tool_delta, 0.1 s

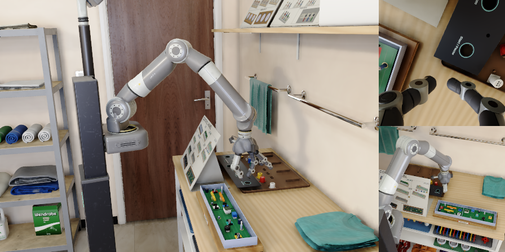R 226 638 1545, 1 100 1, 86 -1 51, 16, tips 0 -21 176, 30 124 157, 0 19 178, -30 124 157. Base. Camera 738, -1 26 97, 100 4 0

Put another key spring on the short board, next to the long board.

R547543505499500504499t500500500i500500500m500499500r500501499 B500500500
